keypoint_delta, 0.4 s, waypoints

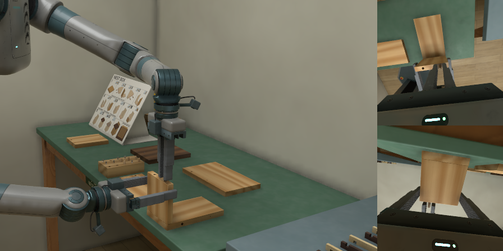R -66 489 1209, 83 1 55, -55 0 83, 119. L -52 441 1182, 0 100 0, 55 0 -84, 17. Base. Camera 599, 1 25 97, 100 -3 0

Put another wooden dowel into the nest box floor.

R499500501495498507507501491 L500478500500501500500501500 B500500500
